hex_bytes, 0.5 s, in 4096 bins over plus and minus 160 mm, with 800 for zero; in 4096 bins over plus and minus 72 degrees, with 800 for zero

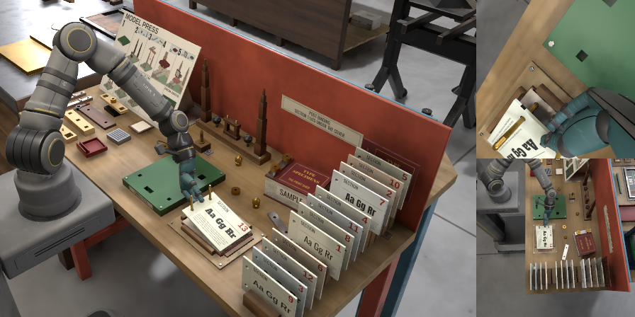R -76 833 925, 57 19 -80, -19 98 10, 0, tips 13 34 104, 17 45 105, 3 45 105. Base. Camera 1765, 2 60 80, 100 -3 0

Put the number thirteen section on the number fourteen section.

800800800800800800E777FF75482880188381E80285B811800800800
